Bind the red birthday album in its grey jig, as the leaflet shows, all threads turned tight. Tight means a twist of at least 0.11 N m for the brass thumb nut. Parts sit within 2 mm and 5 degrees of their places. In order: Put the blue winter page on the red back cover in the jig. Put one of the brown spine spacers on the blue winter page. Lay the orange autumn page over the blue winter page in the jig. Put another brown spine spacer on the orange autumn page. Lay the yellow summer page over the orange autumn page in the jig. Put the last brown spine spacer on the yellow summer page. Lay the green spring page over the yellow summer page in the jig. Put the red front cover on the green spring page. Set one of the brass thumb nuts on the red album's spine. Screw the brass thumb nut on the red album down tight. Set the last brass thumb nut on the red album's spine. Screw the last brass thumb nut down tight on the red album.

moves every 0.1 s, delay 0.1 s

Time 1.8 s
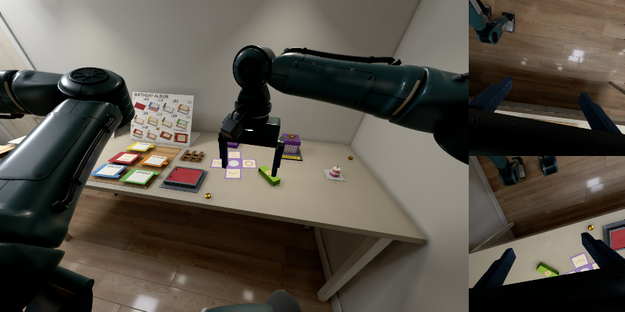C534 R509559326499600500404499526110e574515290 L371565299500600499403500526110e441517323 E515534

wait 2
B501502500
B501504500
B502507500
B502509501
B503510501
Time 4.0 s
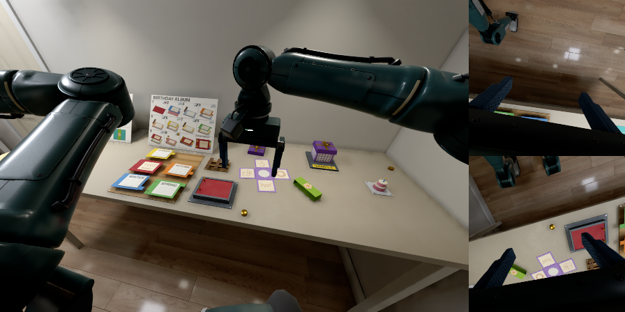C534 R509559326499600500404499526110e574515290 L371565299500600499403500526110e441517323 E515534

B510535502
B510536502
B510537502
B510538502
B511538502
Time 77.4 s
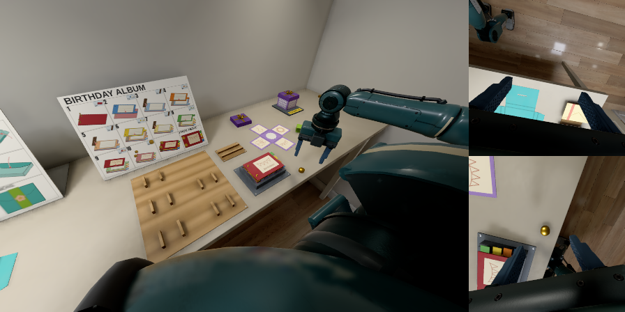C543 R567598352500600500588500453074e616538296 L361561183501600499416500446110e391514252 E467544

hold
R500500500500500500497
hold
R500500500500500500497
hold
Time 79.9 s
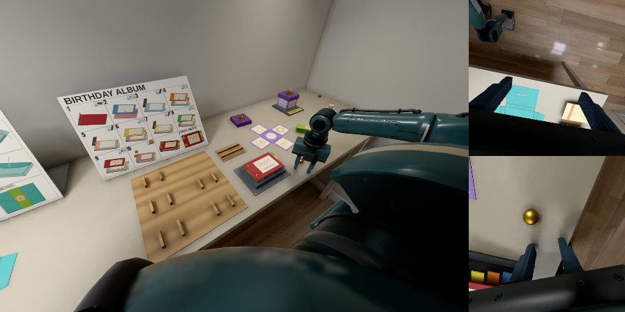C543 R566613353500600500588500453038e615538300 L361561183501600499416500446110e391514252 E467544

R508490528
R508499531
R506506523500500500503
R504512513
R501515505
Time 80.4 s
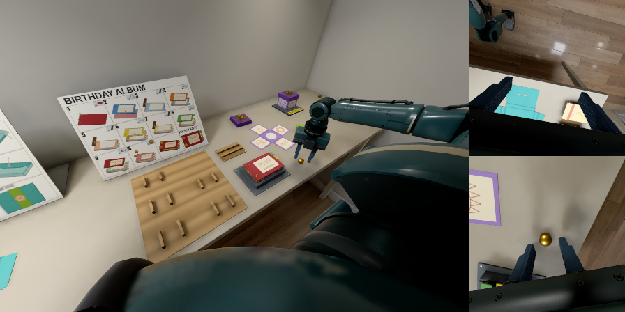C543 R570614366500600500588500453041e611539307 L361561183501600499416500446110e391514252 E467544

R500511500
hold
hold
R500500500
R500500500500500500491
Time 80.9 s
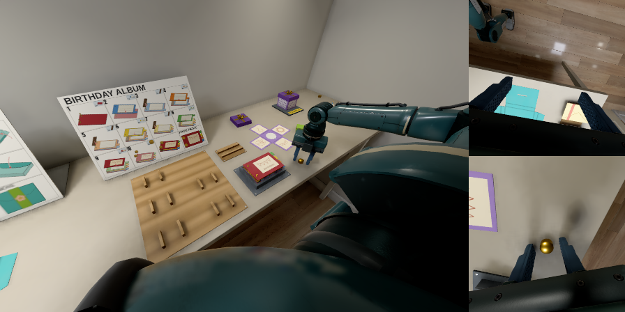C543 R569616365500600500588500453041e611539307 L361561183501600499416500446110e391514252 E467544

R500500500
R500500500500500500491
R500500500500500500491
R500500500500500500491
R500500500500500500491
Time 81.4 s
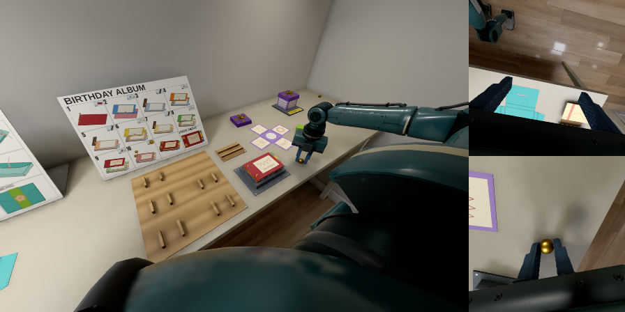C543 R570616365500600500588500453022e611539307 L361561183501600499416500446110e391514252 E467544

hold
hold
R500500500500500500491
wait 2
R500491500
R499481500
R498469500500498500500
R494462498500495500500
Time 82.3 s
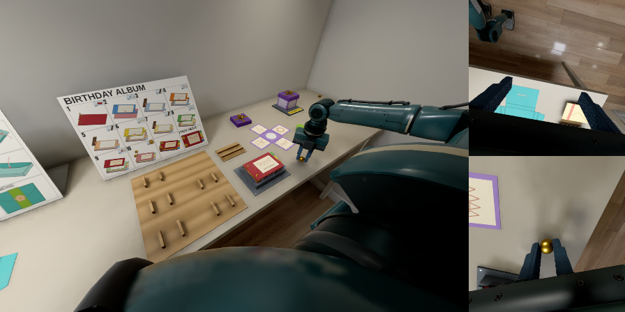C543 R569610365500600500588500453021e612538306 L361561183501600499416500446110e391514252 E467544

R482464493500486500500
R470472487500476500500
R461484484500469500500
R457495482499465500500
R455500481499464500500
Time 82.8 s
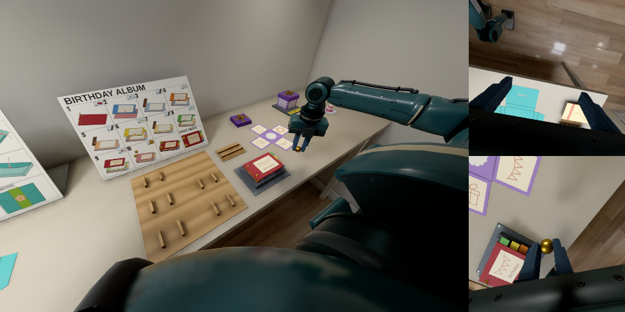C543 R555595359500600501600500492021e609538310 L361561183501600499416500446110e391514252 E467544

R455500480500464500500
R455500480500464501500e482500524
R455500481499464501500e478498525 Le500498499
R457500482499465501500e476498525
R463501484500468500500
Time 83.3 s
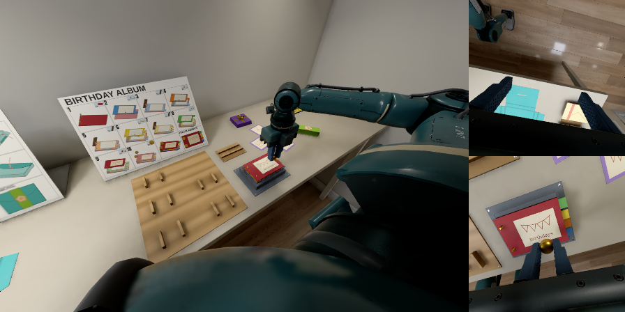C543 R530596349500600500582500558021e598538323 L361562183501600499416500446110e391514252 E467544

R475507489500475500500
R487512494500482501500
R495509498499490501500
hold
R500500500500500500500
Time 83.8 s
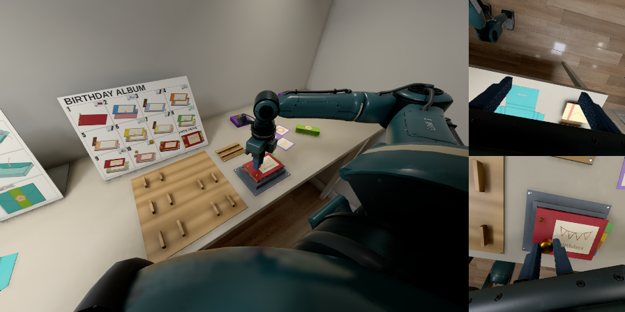C543 R520599345500600500556500583021e593539327 L361562183501600499416500446110e391514252 E467544

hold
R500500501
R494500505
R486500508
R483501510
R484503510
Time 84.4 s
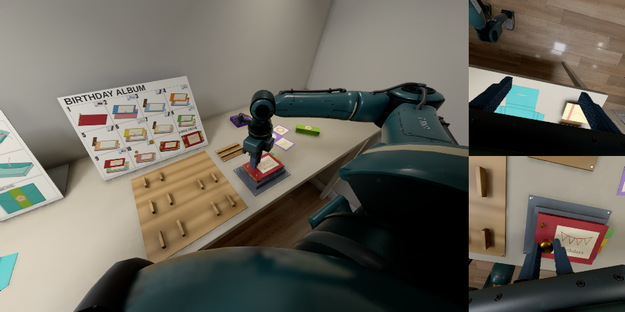C543 R516599347500600500556500583021e588540331 L361562183501600499416500446110e391514252 E467544

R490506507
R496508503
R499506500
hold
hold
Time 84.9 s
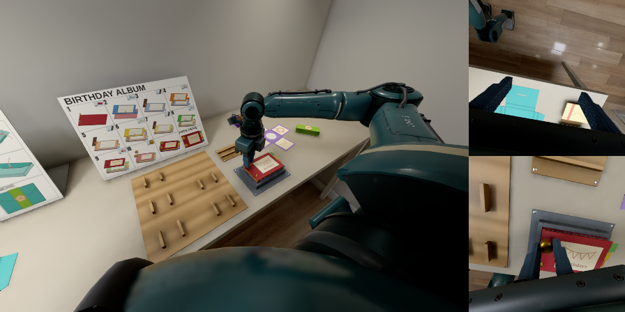C543 R513602350500600500556500583021e585541333 L361562183501600499416500446110e391514252 E467544

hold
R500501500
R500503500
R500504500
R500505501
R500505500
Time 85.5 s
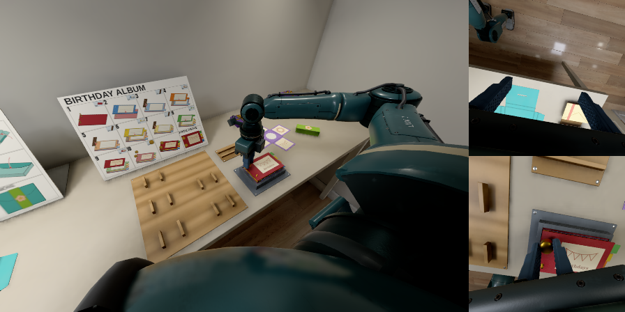C543 R513604350500600500556500583021e585541333 L361562183501600499416500446110e391514252 E467544

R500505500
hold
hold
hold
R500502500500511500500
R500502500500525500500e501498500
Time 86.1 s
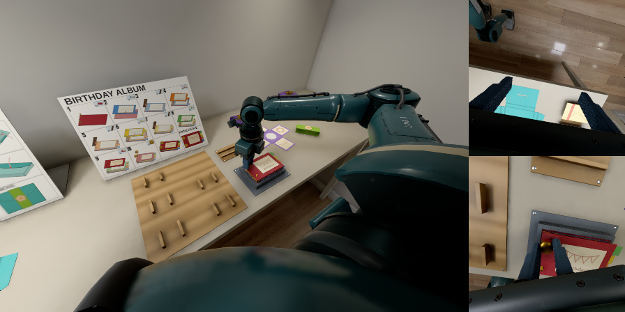C543 R513605350500600500558500582021e585542333 L361562183501600499416500446110e391514252 E467544

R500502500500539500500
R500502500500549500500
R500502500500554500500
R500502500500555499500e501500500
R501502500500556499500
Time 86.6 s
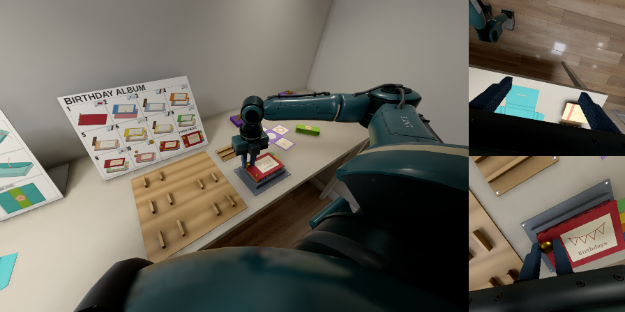C543 R512604350500600500599501512021e585541333 L361561183501600499416500446110e391513252 E467544

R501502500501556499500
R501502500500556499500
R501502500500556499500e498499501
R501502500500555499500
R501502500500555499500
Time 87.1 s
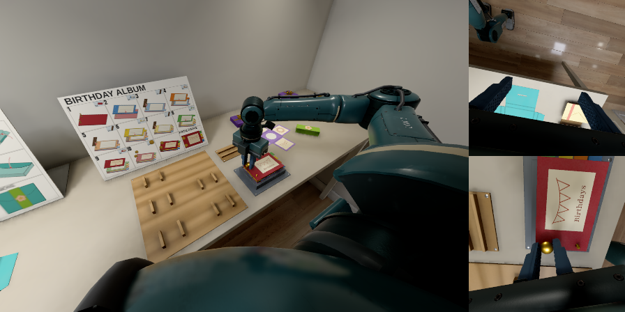C543 R512605350500600500560501420021e585542333 L361562183501600499416500446110e391514252 E467544

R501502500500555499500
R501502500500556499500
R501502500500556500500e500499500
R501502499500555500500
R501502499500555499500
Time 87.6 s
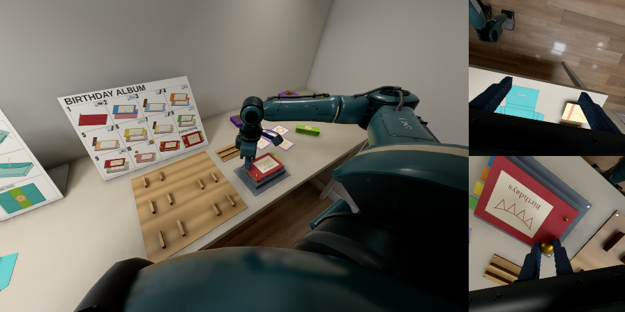C543 R512605350500600500462500408021e585542333 L361562183501600499416500446110e391514252 E467544

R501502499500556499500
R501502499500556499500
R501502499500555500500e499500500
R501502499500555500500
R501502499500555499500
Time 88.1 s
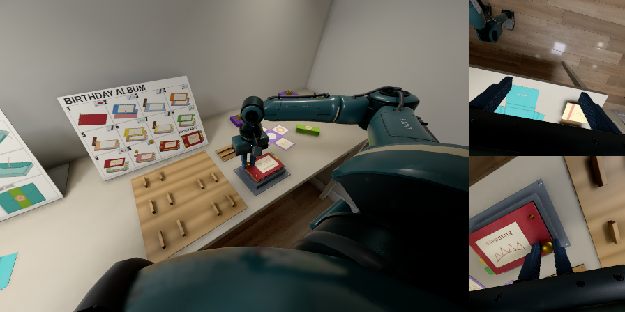C543 R513605350499600500400499497021e585543332 L361561183501600499416500446110e391513252 E467544

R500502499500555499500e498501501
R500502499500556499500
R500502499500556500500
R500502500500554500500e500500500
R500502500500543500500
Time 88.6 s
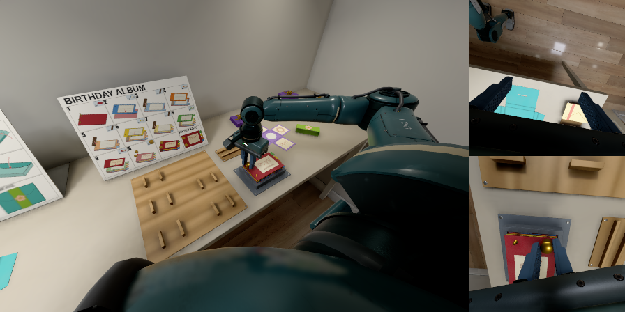C543 R513605350500600500446500584021e585543333 L361561183501600499416500446110e391514252 E467544

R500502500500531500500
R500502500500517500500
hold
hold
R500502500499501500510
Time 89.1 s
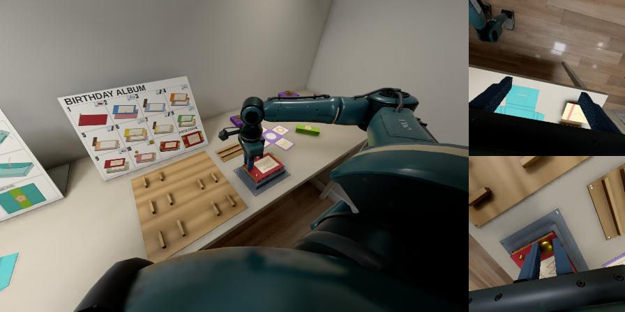C543 R513605350500600500473499596021e585543333 L361562183501600499416500446110e391514252 E467544

R500502500499501500509
R500502500500500500500
hold
R500500500500498500500
R500500500500489500500
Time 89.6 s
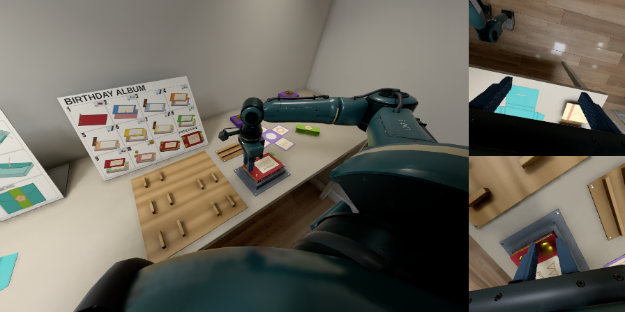C543 R513606350500600500472500596030e585544332 L361562183501600499416500446110e391514252 E467544

R500500500500478500500
R500499500500463500500
R500499500500451500500e501498500
R500500500500446500500
R500500500499446500500
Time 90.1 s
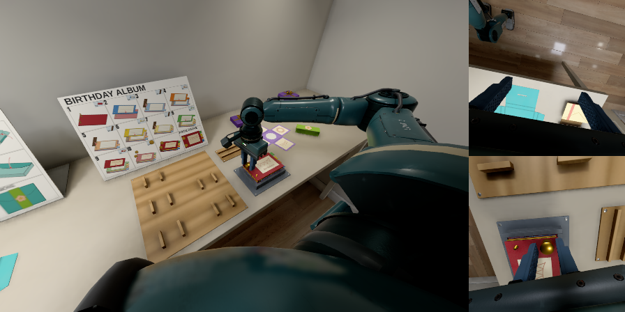C543 R513605350500600500421500561030e585543333 L361562183501600499416500446110e391514252 E467544

R500500500499445500500e499497501
R500500500500445501500
R500499500500445501500
R501500500499445500500
R500500500499445500500
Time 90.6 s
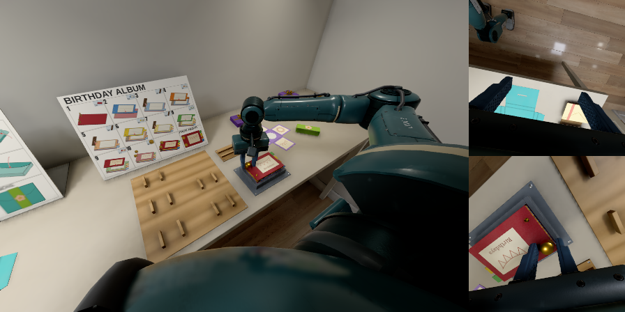C543 R513605350500600500412500453030e585542333 L361561183501600499416500446110e391513252 E467544

R500500500500445500500e498497501
R500500500500446500500
R500500500500445500500
R500500500499445500500
R500500500499445500500
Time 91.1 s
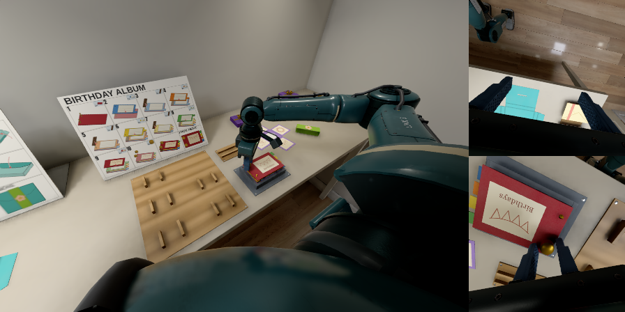C543 R513605350500600500486500401030e585542333 L361561183501600499416500446110e391513252 E467544

R500500500500445501500e500497500
R500500500500445501500
R500499500500445500500
R500500500500446500500
R500500500499445500500
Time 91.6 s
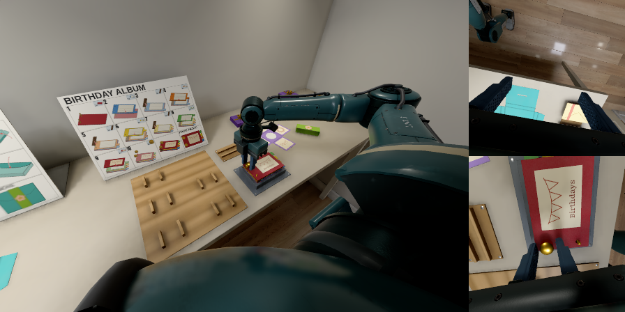C543 R513605350500600500578500438030e585542333 L361561183501600499416500446110e391513252 E467544

R500500500499445500500e501498500
R500500500500445501500
R500500500500445501500
R500500500500445500500
R500499500500447500500e498497501
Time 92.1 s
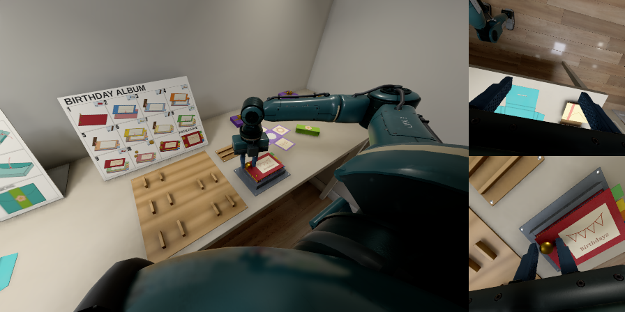C543 R513605350500600500593500536030e585542333 L361562183501600499416500446110e391514252 E467544

R500499500499458500500
R500500500499471500500
R500500500500484500500
hold
hold
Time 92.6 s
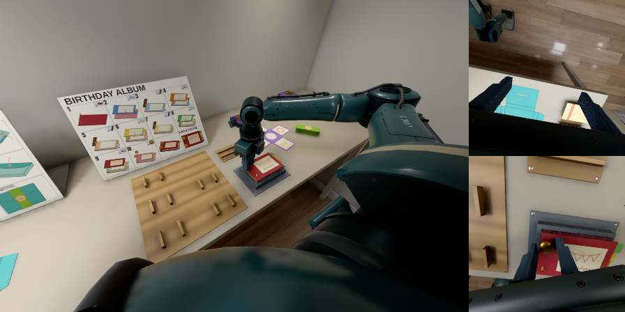C543 R513605350500600500558500582030e585541333 L361562183501600499416500446110e391514252 E467544

R500500500500501501491
hold
R500500500500500500500
R500500500500500500491
hold
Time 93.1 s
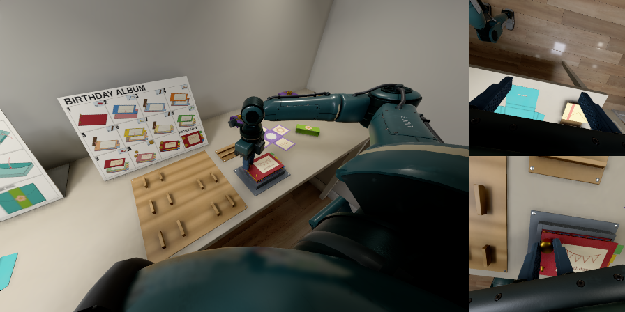C543 R513605350500600500558500581022e585541333 L361562183501600499416500446110e391514252 E467544

hold
R500500500500502500500
R500500500500511500500
R500500500500523500500
R500500500500538499500
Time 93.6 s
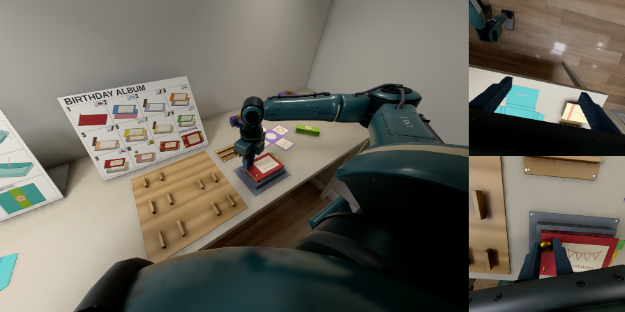C543 R513605350500600500577500564021e585541333 L361562183501600499416500446110e391514252 E467544

R500500500500549499500e499498501
R500500500501554499500
R500500500501555499500
R500500500500555500500
R500500500500555500500
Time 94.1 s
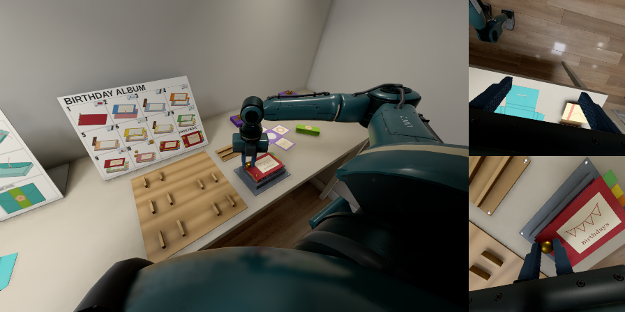C543 R513605350499600500595501468021e585542333 L361561183501600499416500446110e391513252 E467544

R501500500500555499500e498499501
R501500500500555499500
R500500500500555499500
R500500500500555499500
R500500500500555499500
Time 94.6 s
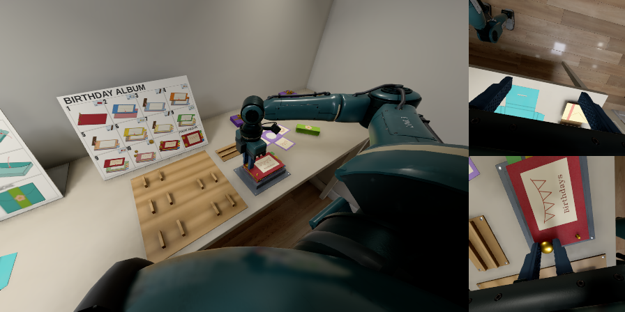C543 R513604350500600500530500405021e585542333 L361561183501600499416500446110e391513251 E467544

R500500500500555499500e501499500
R500500499500555499500
R500500499500555500500
R500500499500555500500
R501500499500555499500e501498500
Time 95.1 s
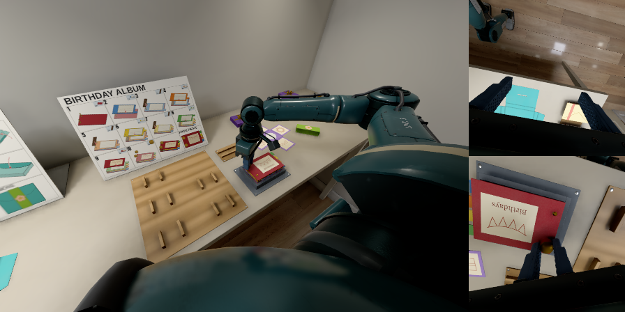C543 R513605350500600500425500434021e585543332 L361561183501600499416500446110e391514251 E467544

R501500499500555499500
R500500499500555499500
R500500499500555500500
R500500499500555500500
R500500499500555499500e499498501
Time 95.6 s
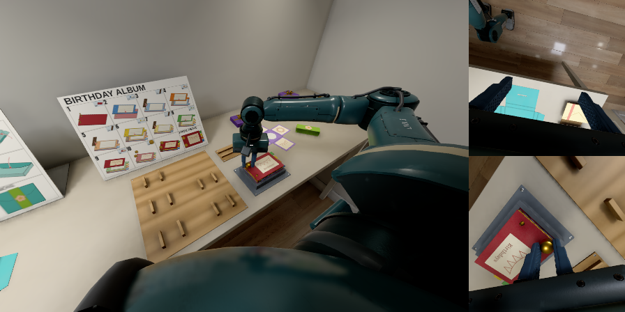C543 R513605350500600500402500521021e585543332 L361561183501600499416500446110e391514251 E467544

R500500499500555499500
R500500499500555500500
R500500500500553500500
R500500500500543499500
R500500500500530499500
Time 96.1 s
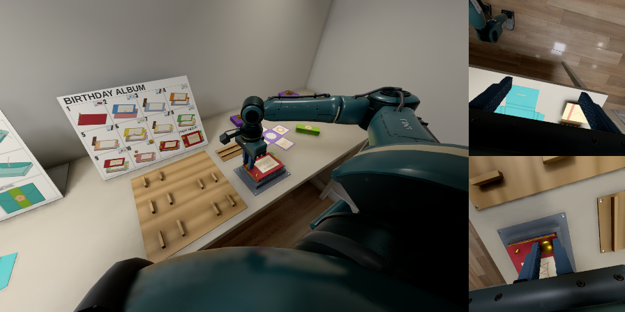C543 R513605350500600500462500592021e585543332 L361561183501600499416500446110e391513252 E467544

R500500500500516500500
R500500500500506500500
hold
hold
R500500500500499500510
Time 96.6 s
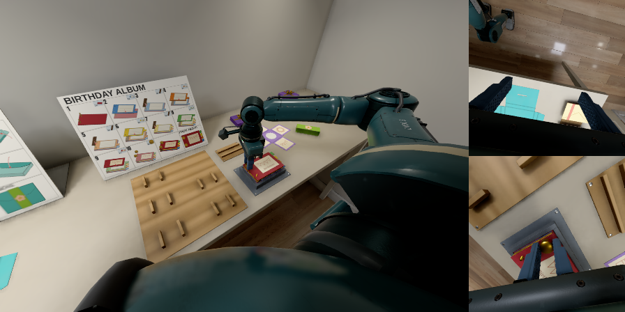C543 R513605350500600500476500597021e585543332 L361561183501600499416500446110e391513252 E467544

R500500500500499500509
R500500500500500500500
hold
R500500500500498500500
R500500500500488500500
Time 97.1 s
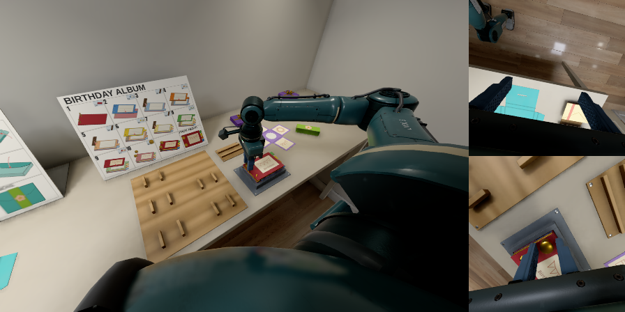C543 R513605350500600500475500597030e585543332 L361561183501600499416500446110e391513252 E467544

R500500500500476500500e501497500
R500500500500462500500
R500500500499451500500
R500500500499446500500
R500500500499446501500e500498500
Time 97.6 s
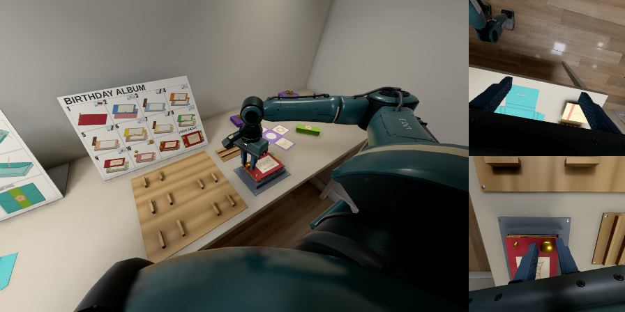C543 R513605350500600500416500554030e585543333 L361561183501600499416500446110e391513252 E467544

R500500500500445501500
R500500500500445500500
R500500500500445500500
R500500500499445500500e501498500
R500500500499445500500
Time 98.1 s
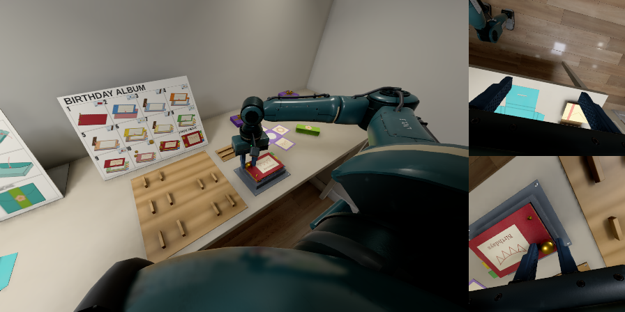C543 R513605350500600500411500454030e585543332 L361562183501600499416500446110e391514252 E467544

R499500500500445501500
R500500500500445501500e500498500
R501500500500445500500
R500500500500445500500
R500500500499445500500
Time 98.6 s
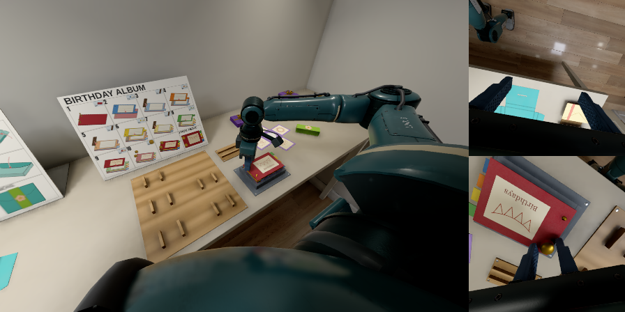C543 R513605350500600500506500400030e585542333 L361561183501600499416500446110e391513252 E467544

R500500500499445500500e499496501
R500500500500445500500
R500500500500445501500
R500500500500446501500
R500500500500446500500
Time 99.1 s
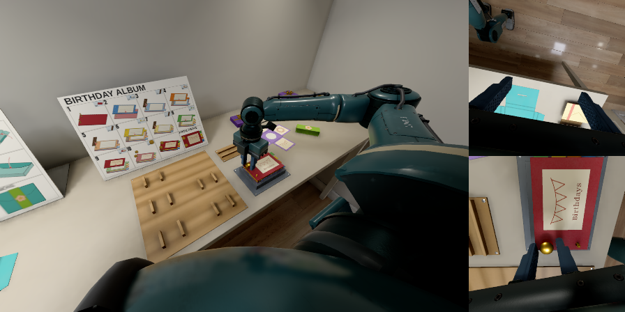C543 R513605350500600500589500454030e585542333 L361562183501600499416500446110e391514252 E467544

R500500500500445500500
R500500500499445500500e499497501
R500500500500445500500
R500500500500445501500
R500500500499447501500
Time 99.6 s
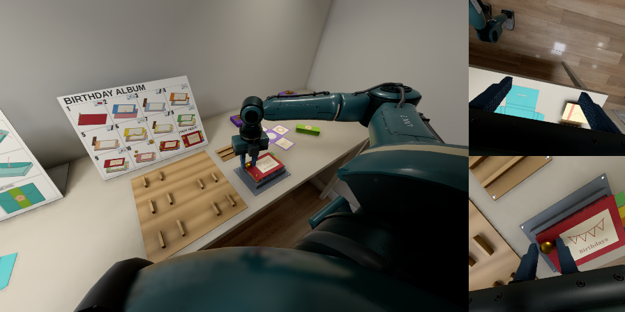C543 R513605350500600500590500544030e585541333 L361561183501600499416500446110e391513252 E467544

R500500500500456500500
R500500500500468500500
R500500500500483500500
hold
hold
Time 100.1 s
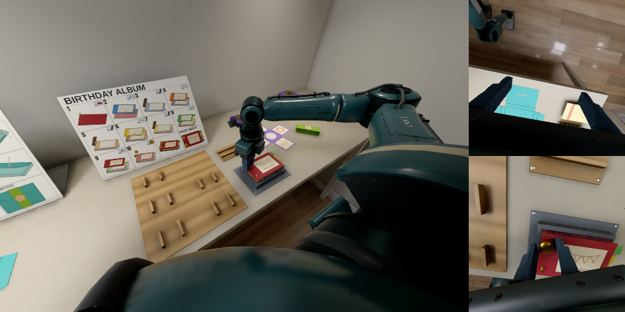C543 R513605350500600500557500582030e585541333 L361561183501600499416500446110e391513252 E467544

R500500500500500500491
hold
R500500500500500500491
hold
R500500500500502500500
